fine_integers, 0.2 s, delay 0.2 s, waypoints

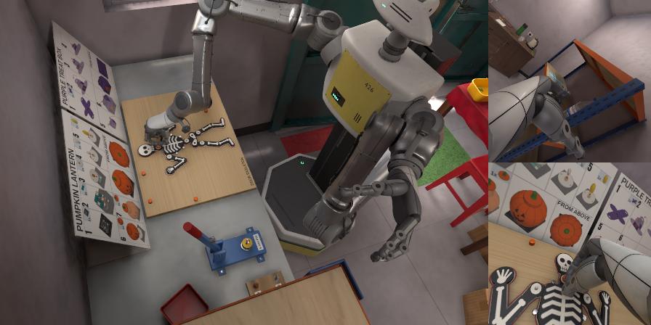R 714 -293 41, 10 7 -99, 89 -45 6, 0, tips 19 44 121, 20 55 122, 7 47 75, -11 44 66. L 552 379 575, 99 -14 -2, -14 -99 8, 104, tips 9 10 133, 25 -112 135, 7 -113 135, -11 -113 131. Base. Camera 899 434 1108, -34 -40 -85, -85 51 11
71404,-29334,4079,-26564,-16482,-1910,0,1863,4369,12109,2010,5536,12201,682,4716,7474,-1067,4431,6619,55227,37927,57538,21445,-689,20836,10370,877,989,13310,2490,-11246,13485,651,-11254,13532,-1136,-11320,13130,0,0,0

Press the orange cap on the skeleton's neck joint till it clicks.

71208,-29320,2372,-26523,-16461,-1758,0,1957,5195,11936,2085,4900,12029,680,4714,7260,-1067,4440,6398,55402,37884,57486,21458,-693,20826,10370,878,986,13311,2493,-11248,13484,652,-11251,13532,-1136,-11319,13130,-11,29,3
